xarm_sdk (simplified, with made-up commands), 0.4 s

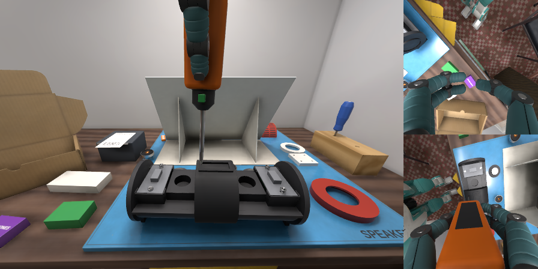R 381 -48 1086, 0 0 -100, 95 -30 0, 35, tips 0 -29 144, 12 24 146, -12 24 146. L 336 252 998, 1 -1 -100, -63 77 -1, 15, tips 0 17 129, 12 -15 131, -12 -15 131. Base. Head -9 23. Camera 200 -16 1074, 91 -15 -39, -16 -99 0
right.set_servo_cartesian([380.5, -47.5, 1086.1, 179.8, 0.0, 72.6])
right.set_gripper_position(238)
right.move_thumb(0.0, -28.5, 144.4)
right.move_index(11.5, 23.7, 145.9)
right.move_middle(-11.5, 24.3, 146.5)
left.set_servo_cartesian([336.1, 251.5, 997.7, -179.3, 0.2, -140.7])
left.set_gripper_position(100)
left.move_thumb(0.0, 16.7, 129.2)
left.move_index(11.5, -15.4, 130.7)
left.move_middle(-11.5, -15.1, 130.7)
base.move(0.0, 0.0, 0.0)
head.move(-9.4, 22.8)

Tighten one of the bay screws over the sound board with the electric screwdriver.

right.set_servo_cartesian([359.4, -148.1, 1084.2, 180.1, 0.1, 69.7])
right.set_gripper_position(138)
right.move_thumb(0.0, 2.8, 131.1)
right.move_index(11.5, -2.2, 135.1)
right.move_middle(-11.5, -1.9, 136.1)
left.set_servo_cartesian([336.0, 251.8, 997.7, -179.4, 0.2, -140.7])
left.set_gripper_position(101)
left.move_thumb(0.0, 16.8, 129.2)
left.move_index(11.5, -15.5, 130.6)
left.move_middle(-11.5, -15.2, 130.7)
base.move(0.0, 0.1, 0.0)
